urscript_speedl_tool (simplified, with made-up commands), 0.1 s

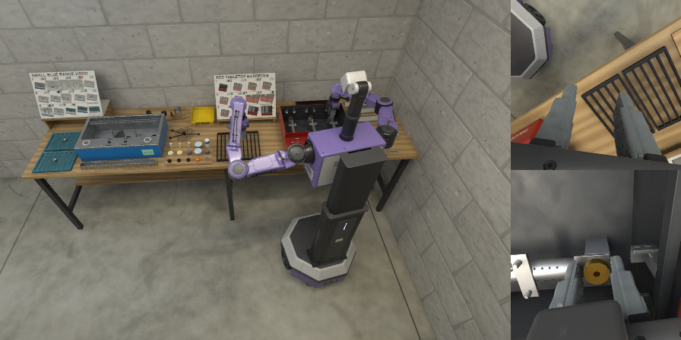R 526 1349 1684, 0 100 0, -18 0 98, 31. L -88 1130 1232, 0 100 0, -77 0 64, 40. Base. Camera 1445, 0 76 66, 100 0 0

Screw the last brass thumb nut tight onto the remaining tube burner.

right: speedl(in_tool([0.003, 0.002, 0.003, 0.01, 0.00, -1.98]), a=5)
right: rq_move(170)
left: speedl(in_tool([0.000, 0.000, 0.000, 0.00, 0.00, 0.00]), a=5)
left: rq_move(146)
set_base([0.000, 0.000, 0.00])
